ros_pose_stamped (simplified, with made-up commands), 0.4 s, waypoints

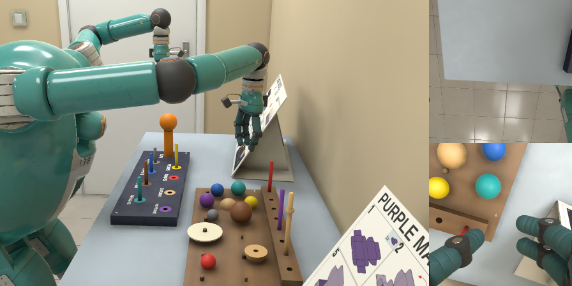R 573 35 146, -3 2 -100, -37 93 2, 28, tips 0 -23 145, 12 22 146, -12 22 147. L 283 460 216, 0 0 -100, 0 -100 0, 126, tips 0 75 145, 12 -74 147, -12 -74 147. Base. Camera 482 -1042 508, 0 95 -32, 100 1 3
right_pose: {position: {x: 0.5733, y: 0.0355, z: 0.1463}, orientation: {x: 0.190, y: -0.982, z: -0.010, w: 0.012}}
right_gripper: {position: 0.0281}
right_thumb: {thumb_x: 0.0000, thumb_y: -0.0232, thumb_z: 0.1454}
right_index: {index_x: 0.0115, index_y: 0.0219, index_z: 0.1463}
right_middle: {middle_x: -0.0115, middle_y: 0.0221, middle_z: 0.1467}
left_pose: {position: {x: 0.2828, y: 0.4597, z: 0.2157}, orientation: {x: 1.000, y: 0.000, z: 0.000, w: 0.000}}
left_gripper: {position: 0.1261}
left_thumb: {thumb_x: 0.0000, thumb_y: 0.0751, thumb_z: 0.1454}
left_index: {index_x: 0.0115, index_y: -0.0741, index_z: 0.1465}
left_middle: {middle_x: -0.0115, middle_y: -0.0741, middle_z: 0.1465}
base: {forward: 0.0000, left: 0.0000, turn_left: 0.000}

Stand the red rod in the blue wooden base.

right_pose: {position: {x: 0.6405, y: -0.0023, z: 0.1343}, orientation: {x: 0.208, y: -0.978, z: -0.003, w: 0.003}}
right_gripper: {position: 0.0285}
right_thumb: {thumb_x: 0.0000, thumb_y: -0.0233, thumb_z: 0.1453}
right_index: {index_x: 0.0115, index_y: 0.0225, index_z: 0.1462}
right_middle: {middle_x: -0.0115, middle_y: 0.0226, middle_z: 0.1468}
left_pose: {position: {x: 0.2829, y: 0.4599, z: 0.2160}, orientation: {x: 1.000, y: 0.000, z: 0.000, w: 0.000}}
